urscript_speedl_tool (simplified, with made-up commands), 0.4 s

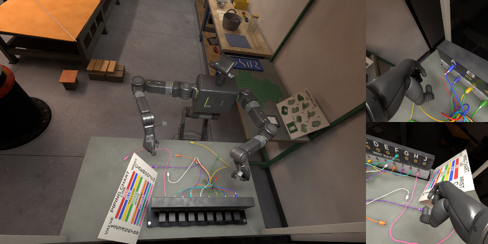R -17 1003 461, 36 93 -5, -14 0 -99, 14, tips 18 27 106, 17 68 107, 7 43 74, -10 40 66, -21 40 59. L 496 1001 300, -16 97 -17, -96 -12 24, 14, tips 18 -27 106, 17 -68 108, 6 -43 74, -10 -40 66, -21 -39 59. Base. Camera 2057, 12 81 57, 99 -15 0

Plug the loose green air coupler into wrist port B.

right: speedl(in_tool([0.001, 0.000, 0.000, 0.00, 0.00, 0.00]), a=5)
right: rq_move(218)
right: set_thumb([0.000, 0.000, 0.000])
right: set_index([0.000, 0.000, 0.000])
right: set_middle([0.000, 0.000, 0.000])
right: set_ring([0.000, 0.000, 0.000])
right: set_little([0.000, 0.000, 0.000])
left: speedl(in_tool([-0.042, 0.017, 0.017, -0.13, -0.04, 0.67]), a=5)
left: rq_move(217)
left: set_thumb([0.000, 0.000, 0.000])
left: set_index([0.000, 0.000, 0.000])
left: set_middle([0.000, 0.000, 0.000])
left: set_ring([0.000, 0.000, 0.000])
left: set_little([0.000, 0.000, 0.000])
set_base([0.000, 0.000, 0.000])
